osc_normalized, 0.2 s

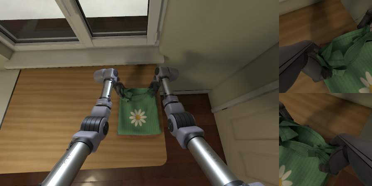R 521 -95 79, -67 34 -66, 74 21 -64, 31, tips 15 24 124, 23 70 125, 5 70 125, -13 70 121, -33 71 109. L 520 102 79, -66 -34 -66, -74 20 64, 30, tips 15 -24 124, 22 -70 126, 5 -70 125, -13 -70 121, -33 -71 110. Base. Camera 216 -2 894, 36 -1 -93, -4 -100 0

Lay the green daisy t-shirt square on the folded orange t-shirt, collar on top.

[0.030, -0.002, 0.001, -0.001, -0.020, 0.008, 0.33, 0.000, 0.000, 0.000, 0.000, 0.000, 0.000, 0.000, 0.000, 0.000, 0.000, 0.000, 0.000, -0.002, 0.006, 0.000, 0.031, -0.004, 0.000, -0.005, -0.034, -0.004, 0.32, 0.000, 0.010, 0.000, 0.000, 0.000, 0.000, 0.000, 0.000, 0.000, 0.000, 0.000, 0.000, 0.000, -0.006, 0.000, 0.000, 0.000, 0.000]
